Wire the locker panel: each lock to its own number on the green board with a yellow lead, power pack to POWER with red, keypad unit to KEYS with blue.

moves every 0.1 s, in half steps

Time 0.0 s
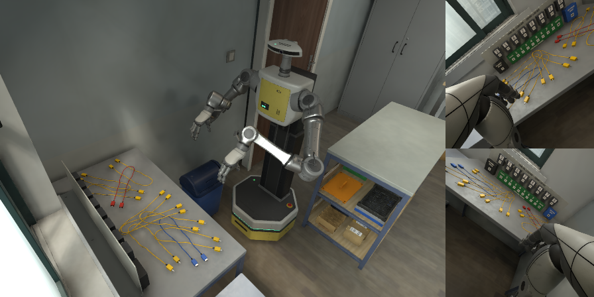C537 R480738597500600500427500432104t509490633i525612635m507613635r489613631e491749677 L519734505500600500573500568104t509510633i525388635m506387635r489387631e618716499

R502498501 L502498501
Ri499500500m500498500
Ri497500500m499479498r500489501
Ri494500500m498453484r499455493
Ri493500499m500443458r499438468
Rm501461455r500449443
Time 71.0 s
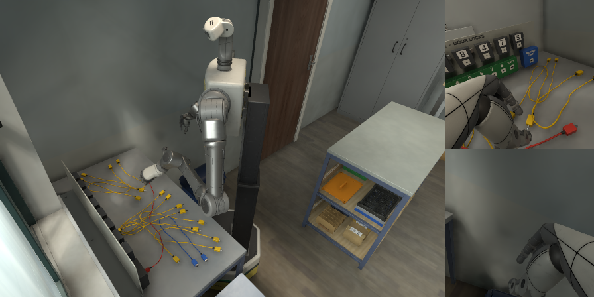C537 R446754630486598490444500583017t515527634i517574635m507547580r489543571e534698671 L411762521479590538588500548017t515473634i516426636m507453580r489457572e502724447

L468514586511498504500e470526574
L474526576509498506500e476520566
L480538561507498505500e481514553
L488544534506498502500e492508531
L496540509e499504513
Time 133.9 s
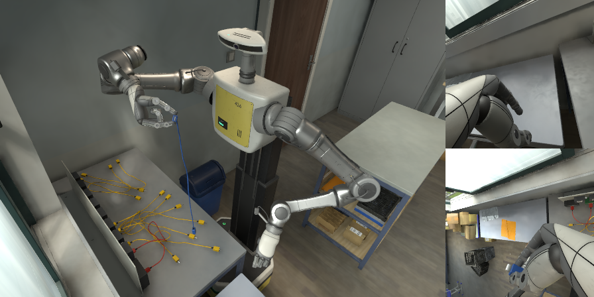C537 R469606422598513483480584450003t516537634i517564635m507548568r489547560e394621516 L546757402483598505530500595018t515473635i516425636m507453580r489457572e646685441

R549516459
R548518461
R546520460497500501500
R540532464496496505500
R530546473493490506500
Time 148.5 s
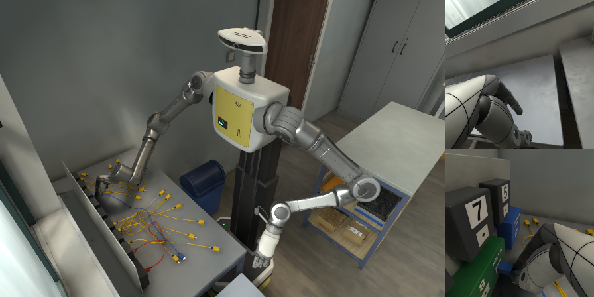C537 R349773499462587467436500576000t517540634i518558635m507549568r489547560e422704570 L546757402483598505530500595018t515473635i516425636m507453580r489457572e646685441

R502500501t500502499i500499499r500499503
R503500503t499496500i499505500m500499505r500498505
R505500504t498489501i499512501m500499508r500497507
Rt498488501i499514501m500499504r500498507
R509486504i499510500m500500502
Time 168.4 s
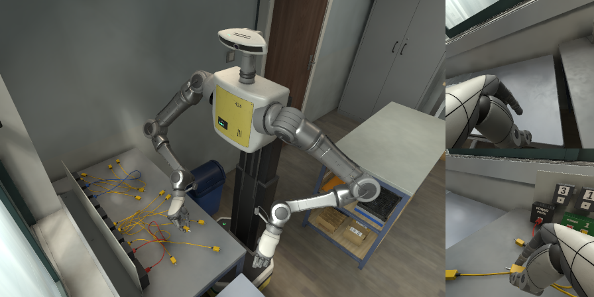C537 R470767446542587473446500416004t516537634i517564635m507549567r489546560e420705556 L546757402483598506530500595018t515473635i516425636m507453580r489457572e646685441

R459496505500540500500t504533485e529522525
R458496503499540502500t504533485e531524519
R460498503499540502500t504533485
R462498504500540500500t504533485i505468484
R459496505500540500500t504533485
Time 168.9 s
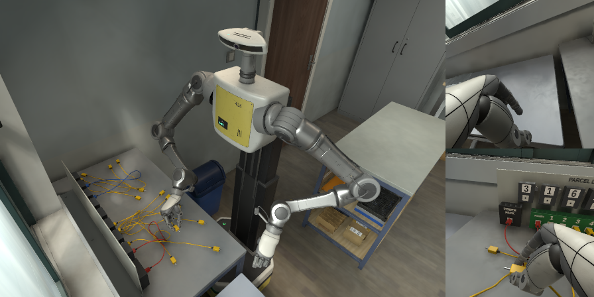C537 R459766446530587460420501440003t516537634i518564635m507549567r489547560e428711561 L546757402483598506530500595018t515473635i516425636m507453580r489457572e646685441

R460496503499538502500t504533485e532522502
R460496503499538502500t504533485e530520495
R460496503499540502500t504533485e532522491
R461496501499540502500t504533485
R461496501500540500500t504533485
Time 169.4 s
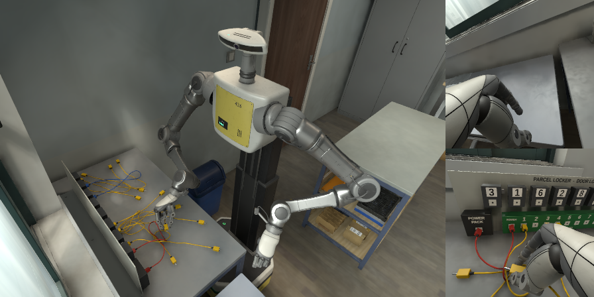C537 R446765446513586451403500475003t516537634i518564635m507549567r489547560e436716561 L546757402483598506530500595018t515473635i516425636m507453580r489457572e646685441

R461496501500540500500t504533485
R461494501499540502500t504533485e529518475
R461496501501540503500t504533485e527516470
R461496501502540501500t504533485e529514466
R461496501500540500500t504533485e530514467
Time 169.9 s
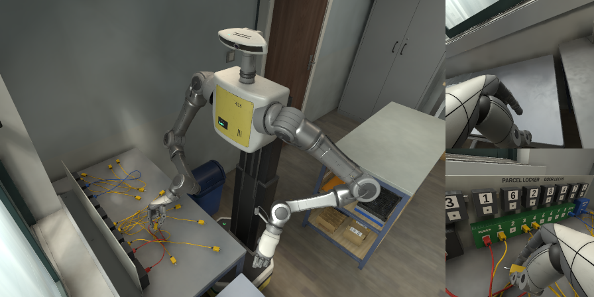C537 R435764446495587450401500511003t516537634i518564635m507549567r489547560e444721555 L546757402483598506530500595018t515473635i516425636m507453580r489457572e646685441

R461496501500540500500t504533485e527512464
R461496501502540501500t504531487i505470486
R460494499501540503500t504531486i505469485
R460494499499538502500t505533485i506468484
R461494500500538500500t504530487i505471486
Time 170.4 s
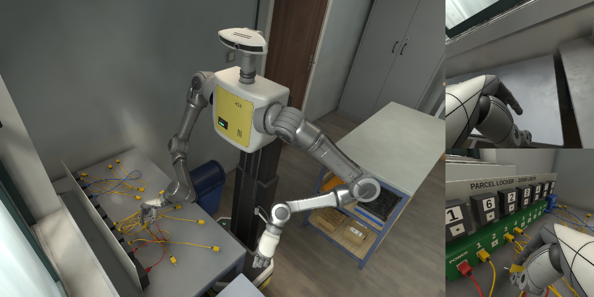C537 R423763446478587455411500545003t516537634i517564635m507549567r489547560e451724545 L546757402483598506530500595018t515473635i516425636m507453580r489457572e646685441

R461494501500540500500t503527489i504474488e514500449
R460494499500540500500t504530487i506471486
R458496498499538502500t504529488i504471487
R458502496502538501500t504530487i504471486
R456524487502530501500t504527489i505474488
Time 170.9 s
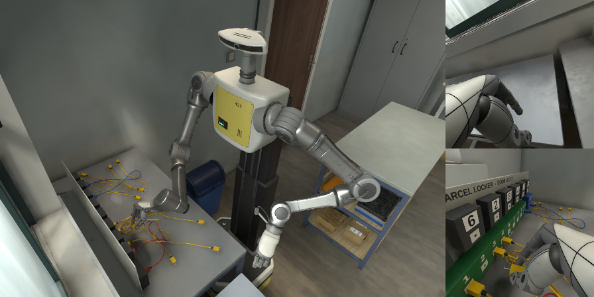C537 R412764445464587466431500573003t516537634i517564635m507549567r489547560e455723531 L546757402483598505530500595018t515473635i516425636m507453580r489457572e646685441

R456548476500518500500t504530487i505471486
R457546472t505533485i507468484
R465528475t504533485e484482464
R480512486t504533485
Rt504533485
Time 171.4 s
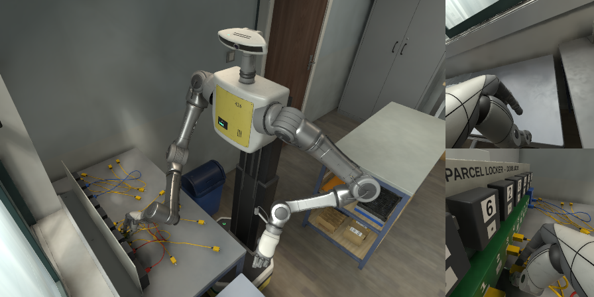C537 R403772439462587468435500576003t516537634i517564635m507549567r489547560e453719521 L546757402483598506530500595018t515473635i516425636m507453580r489457572e646685441

Rt504531487i506470486
Rt503523492i504478491
R499498502t502515495i503485495m500500499
R495500496t502516495
R490500492499498502500t502516495
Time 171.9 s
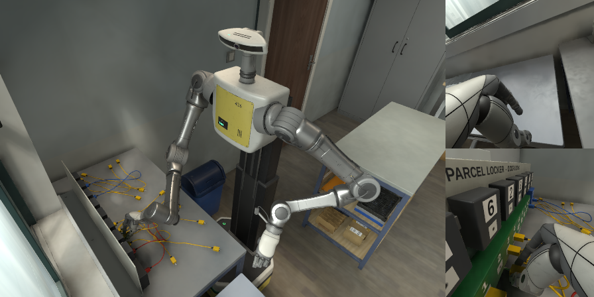C537 R402772438462587468435500576004t516536634i518565636m507549567r489547560e453719520 L546757402483598506530500595018t515473635i516425636m507453580r489457572e646685441

R490498492t502516495m500500501
R493498495498498499500
R496498499
R496498500
hold
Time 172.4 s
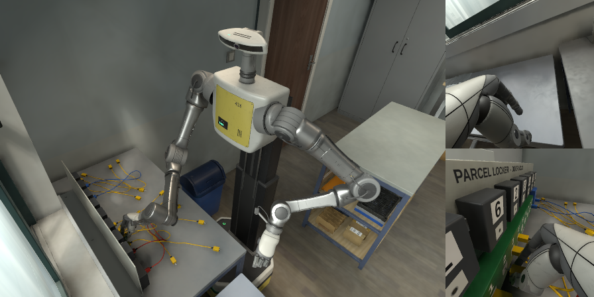C537 R401772437462586467434500575004t516536634i518565636m507549568r489547560e452718519 L546757402483598505530500595018t515473635i516425636m507453580r489457572e646685441

R498498499
Rt503520494i502481493
Rt503523492i503478491
Rt504528489i505473488r500500501
R494500498t505533486i506469485
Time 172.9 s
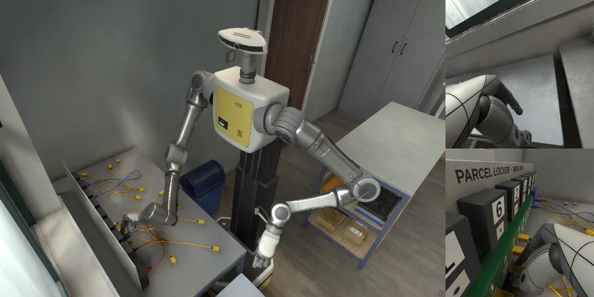C537 R401772437462586467434500575004t516536634i517564635m507549568r489547560e452718519 L546757402483598506530500595018t515473635i516425636m507453580r489457572e646685441

R490500494t505536483i507466482
R487500490t505536483
R484502487t505535483
R484500487t505535483
R482500486t504535483
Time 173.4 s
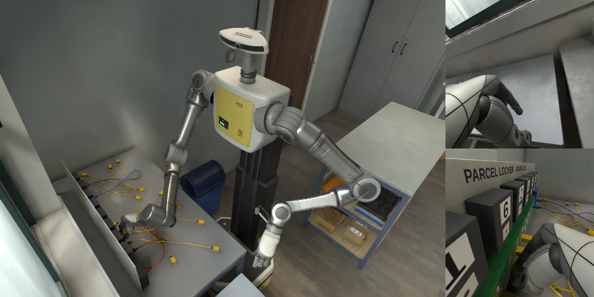C537 R399772435462587467434500575003t516537634i517564635m507549568r489547561e452717516 L547757402483598505530500595018t515473635i516425636m507453580r489457572e646685441

R482502486t504535483
Rt504535483
R493500495t504535484
R496500499t504535484
R496500499t504535484
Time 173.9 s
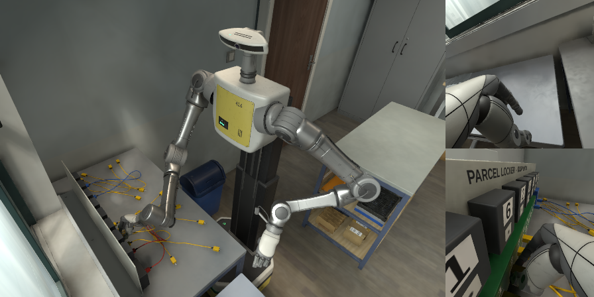C537 R399772435463587467434500575003t516537634i517564635m507549568r489547561e452717516 L546757402483598505530500595018t515473635i516425636m507453580r489457572e646685441

Rt504535484
R496500499t504535484
Rt504535484
Rt503529488i505472487
R498500499t501512497i502489497
R499500502t500499500i499500500
R499500502i499500500
R501498503i500500499
R510480508500498500500t500500499i500500499
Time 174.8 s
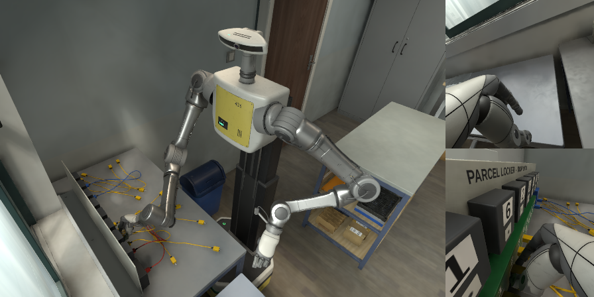C537 R399772435462586467434500575007t516535634i517567636m507549568r489547561e452717516 L546757402483598506530500595018t515473635i516425636m507453580r489457572e646685441

R521460513500494500500t500498500i500502500e493508523
R534462507500484500500t499493500i500505500m500500502r500499503e491510533
R541480499500472500500t499492500i500507500m500501504r500498506
R544492492500464500500m500499505r500497507
R543496489500462500500t500498500m499498508r500499506
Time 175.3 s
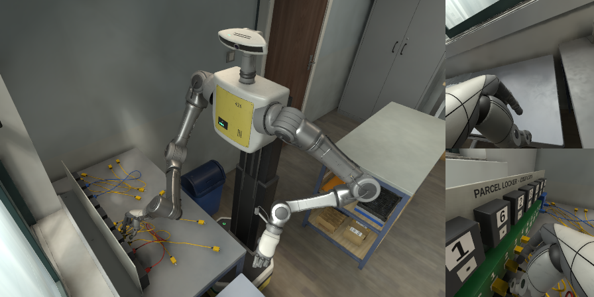C537 R408766435469587461422500562017t515527634i517573635m507549572r489544566e450720525 L547757402483598506530500595018t515473635i516425636m507453580r489457572e646685441

R546496488500462500500m499498508r500499504
R546496488500462500500r500500503
R546496488498462499500e484500530
R543498489498462499500e480498529
R543496489498462499500e481496527
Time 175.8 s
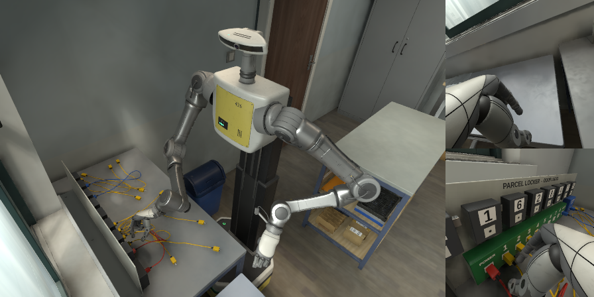C537 R419765431482587453406500535017t515527634i517575635m506547579r489544571e447721534 L546757402483598506530500595018t515473635i516425636m507453580r489457572e646685441

R543496489500462500500m500500501e482496523
R544496487500462500500e479494520
R546496488498462499500e478494517
R544496487498464499500e476492516
R544496487498464499500
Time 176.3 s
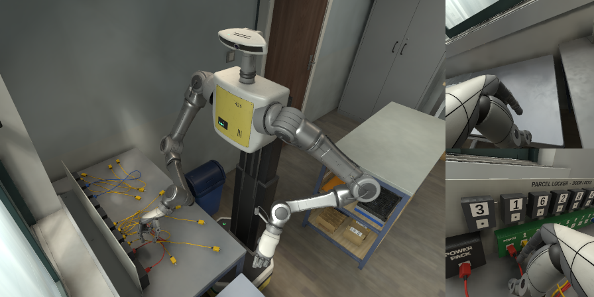C537 R432765427500587450400499499017t515527634i517575635m507546580r489544571e442719539 L546757402483598506530500595018t515473635i516425636m507453580r489457572e646685441

R544496487501462498500
R544496487501462498500
R542496487498462499500e473484504
R542496487498462499500e470482499
R544496487500462500500e472482495
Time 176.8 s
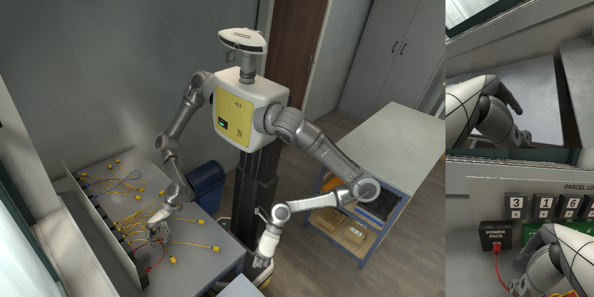C537 R445764423517587453406499465017t515527634i517575635m507546580r489544571e436716540 L546757402483598506530500595018t515473635i516425636m507453580r489457572e646685441

R545498486501462498500e473482491
R543508485499464497500e477484488
R538520487498468499500
R524536494500478500500
R509544499
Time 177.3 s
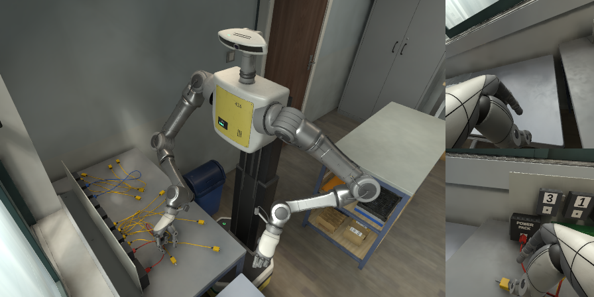C537 R455767419529587459419499441017t515527634i517575635m507546580r489544571e432713538 L546757402483598506530500595018t515473635i516425636m507453580r489457572e646685441

R501532503
hold
hold
hold
R510520491
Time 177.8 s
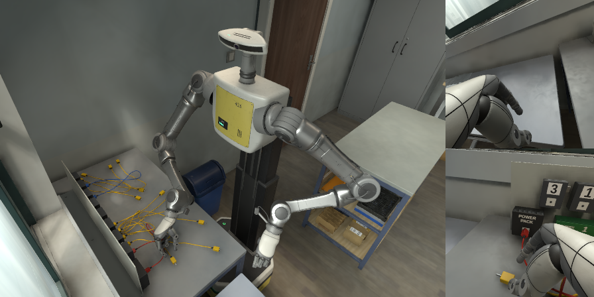C537 R455773419530587460420500439017t515527634i517575635m507546580r489544571e434714538 L546757402483598506530500595018t515473635i516425636m507453580r489457572e646685441

R519540480500502500500t500502500i500498500e532512474
R518546481t501513497i501487497m500501498r500500498e535514473
R512536487t500501500i499498500m500501500r500500501e526510483
R506520496t501508498i501492498m500500499r500500499e516506491
Rt499495502i499505502m500500501r500500501e505502498
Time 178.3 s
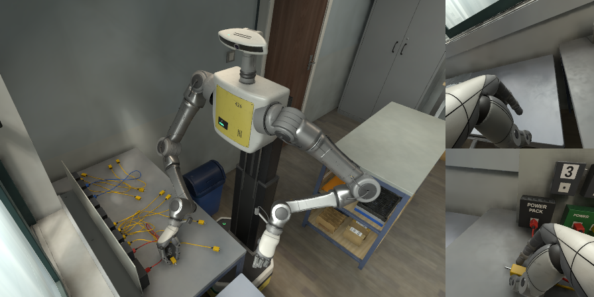C537 R459782415530587460420500440008t516533633i517568634m507547579r489544571e441717533 L546757402483598506530500595018t515473635i516425636m507453580r489457572e646685441

Ri499504501m500500501
Rt499493502i499505501
Rt500498501i500498500
Rt500503501i500495500
Rt500504500i500495500
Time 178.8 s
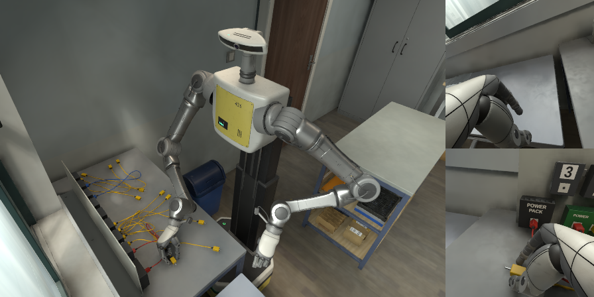C537 R459782415530587460420500440010t516532634i517569636m507547580r489544571e441717533 L546757402483598506530500595018t515473635i516425636m507453580r489457572e646685441

R501502503t501505500i500495500
Rt501506500i501494500
Rt500501500i500498500
Rt501514495i502485495m500500499r500500499
Rt503528490i505473489m500500496r500500497
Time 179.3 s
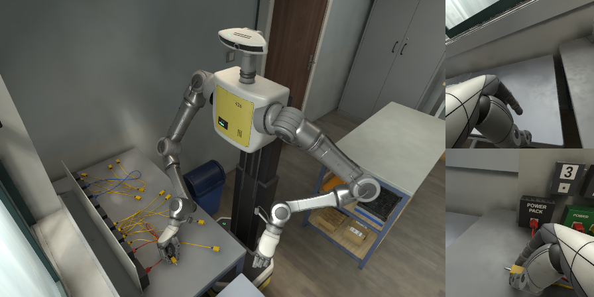C537 R459782415530587460420500440005t516535635i517565636m507547580r489544571e441717533 L546757402483598505530500595018t515473635i516425636m507453580r489457572e646685441

Rt505537484i507465483
Rt505536484m500500497r500500497
Rt505535484i507467483m500500497r500500497
Rt504535484m500500497r500500497
R499498502t504535484m500500497r500500497
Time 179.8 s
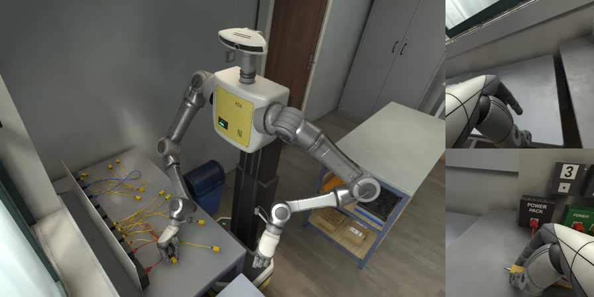C537 R459782415530587460420500440003t516536634i517564636m507547575r489544566e441717533 L546757402483598505530500595018t515473635i516425636m507453580r489457572e646685441

R499482502t504535484m500500497r500501497
R499462502t504532487i506469486m500500497r500501497
R497438503500504500500t502524491i504477490m500500497r500501497e473484502
R494426504501508496500t502517495i503483494m500500497r500501497e471482497
R490434504505518493500t502519494i503481493m500500497e485490494
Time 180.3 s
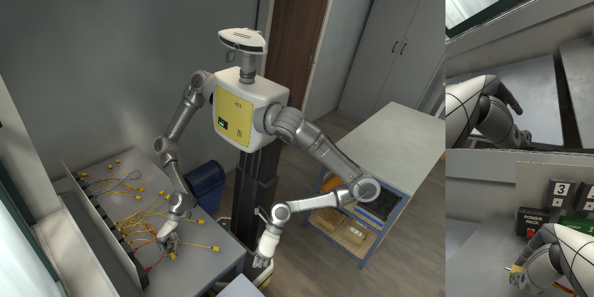C537 R458773415529587460419500442003t516536634i517564636m507548570r489545562e436715533 L546757402483598506530500595018t515473635i516425636m507453580r489457572e646685441

R485454505506528490500t502523492i504478491m500501498r500502499e504500489
R481468503508536486500t503527490i505475490e514506486
R481474503509536484500t503530488i505472488
R481476505508536486500t504533486i506469485
R480476507506536485500t504535484i507466483
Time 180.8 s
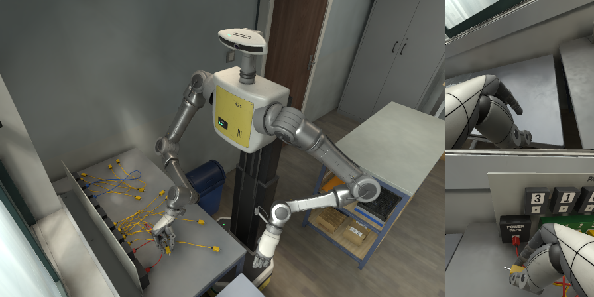C537 R453762416528586457406515469004t516536635i517564636m507549568r489547560e439716531 L546757402483598506530500595018t515473635i516425636m507453580r489457572e646685441

R480476507506538485500t504535484
R481476505504538484500t504535484e523506481
R481476505502536484500t505535484
R478476506502536484500t504532486i506469485
R480478507502536484500t504533485i506467484
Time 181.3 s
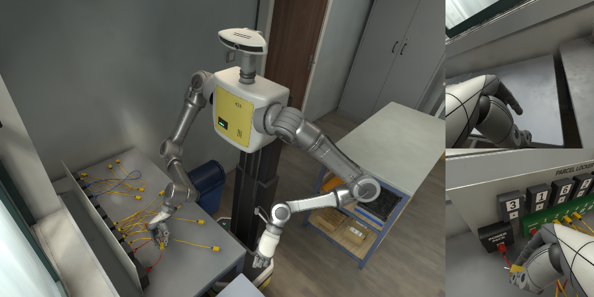C537 R448756416526583451405530501003t516537634i517564636m507549568r489547560e445718528 L546757402483598506530500595018t515473635i516425636m507453580r489457572e646685441

R483476506500536485500t505535485i507466483
R483476506498536484500t504535485e522504483
R480476507498536484500t504535485e519502484
R480478507497536486500t503528489i505473488e522504483
R482478508495536485500t503522492i504478491m500500499e526504484
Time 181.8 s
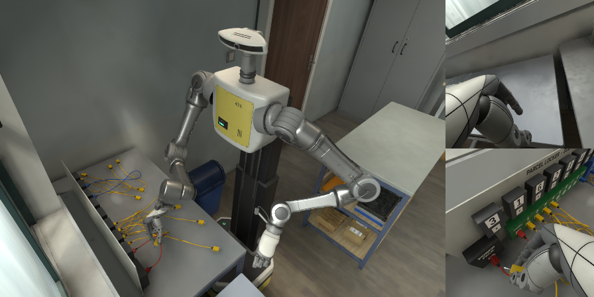C537 R442750417520579442415544530004t516537635i517564636m507549568r489547560e451720524 L546757402483598506530500595018t515473635i516425636m507453580r489457572e646685441

R483476506493536484500t502517495i503483494e526504484
R483476506493536484500t502517495e526504484
R483478506493536486500t502518494e526504484
R482478508492536488500t502518494m500500501e526504484
R483478506490536487500t502518494e526502484
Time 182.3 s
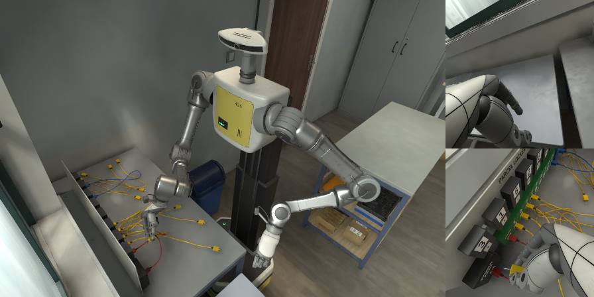C537 R437744418510572432436557551004t516536635i518564636m507549567r489547560e458721521 L546757402483598506530500595018t515473635i516425636m507453580r489457572e646685441

R479484504489534489500e523502486
R471512491492526493500e512498486
R463542479495518496500e499494482
R462542472t503520493i503481493
R467528474498502499500t503523492i503478491
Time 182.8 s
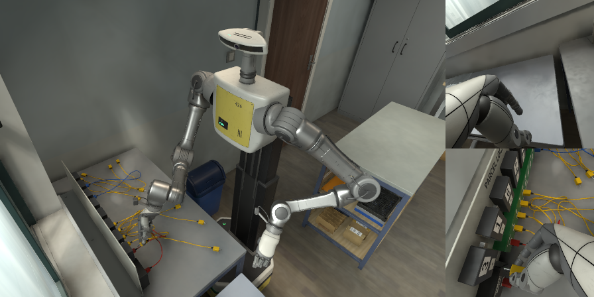C537 R429749414499568427451564560004t516536635i518564636m507549568r489547560e460720517 L546757402483598505530500595018t515473635i516425636m507453580r489457572e646685441

R480512486t504526490i503474489
Rt504529488i504471487
Rt504528489i503473488
Rt503519494i500481493m500500499
Rt503517495i501483494
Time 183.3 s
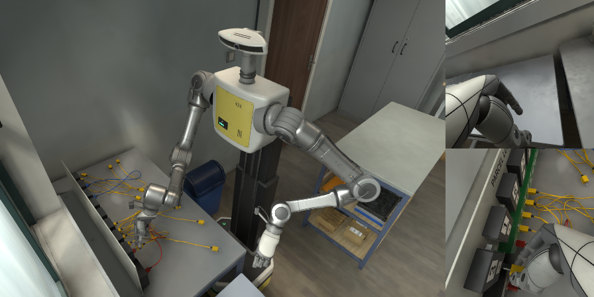C537 R427751412500568426451564559004t516537635i518564636m507549568r489547560e459719516 L547757402483598505530500595018t515473635i516425636m507453580r489457572e646685441

hold
Rt504518494
hold
R496498499501500498500
R492498493503498497500
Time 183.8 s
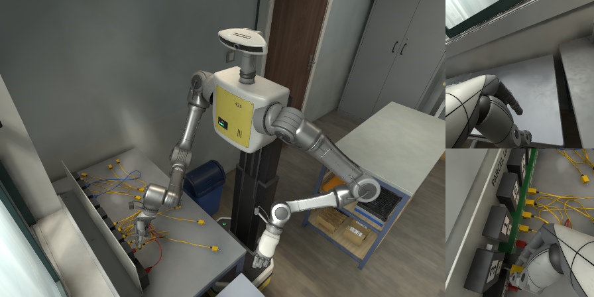C537 R426751411500568426451564559004t516536635i517565636m507549567r489547560e459719515 L546757402483598506530500595018t515473635i516425636m507453580r489457572e646685441

R491498490503498497500
R491498494
R494498498
R496498500
R496498500t504520493i504480493m500500501
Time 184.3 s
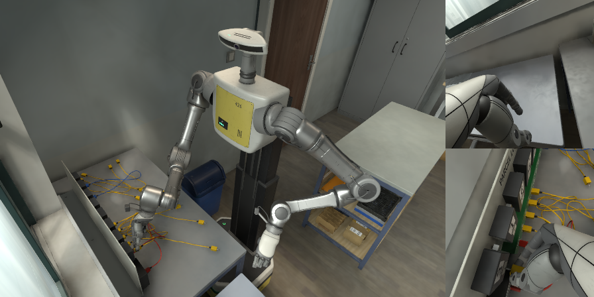C537 R425751409502569428452564560004t516536635i517565636m507549567r489547560e458718513 L546757402483598505530500595018t515473635i516425636m507453580r489457572e646685441

Rt504524492i504477491
Rt504525490i504475489
Rt504523491i503477490
R499498502t505527489i505473488
Rt505528489i505474489
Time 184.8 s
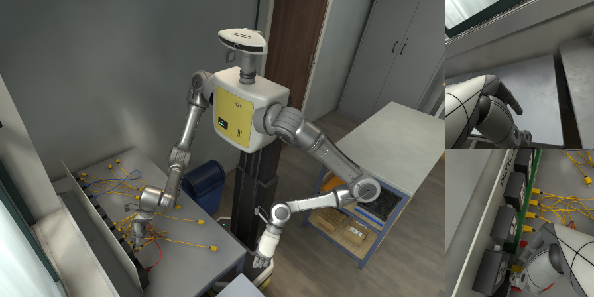C537 R424751409501569428452564560004t516536635i517564636m507549568r489547560e457718513 L546757402483598506530500595018t515473635i516425636m507453580r489457572e646685441

Rt504520494i503482494m500500499
Rt504518494i503483494
R495500496t504519494i503482494
R490500492t504522492i504478491m500500501
R487500488t505526490i505474489
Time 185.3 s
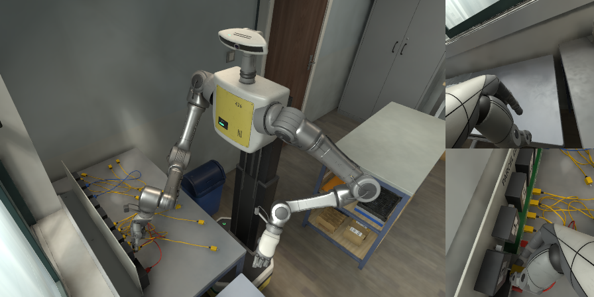C537 R424751408501569428452564560004t516536635i517565636m507549567r489547560e457717512 L547757402483598505530500595018t515473635i516425636m507453580r489457572e646685441

R487500488t505529488i505471487
R486500488t505533486i506468485
R484502485t506536483i507465482
R487502488t506537483i507464481
Rt505537483
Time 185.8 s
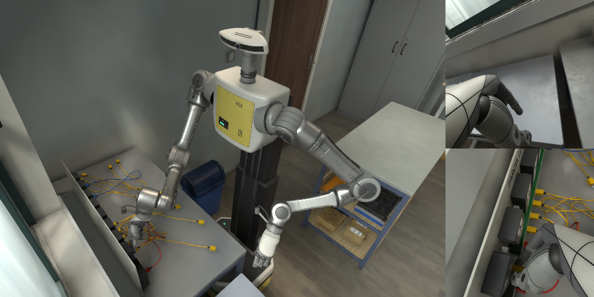C537 R422751407502569428452564560003t516537634i517564636m507549568r489547560e456716510 L547757403483598505530500595018t515473635i516425636m507453580r489457572e646685441

R493502495t505537483
R498500499t505537482e495498502
Rt505537482
Rt505537483
Rt505537483
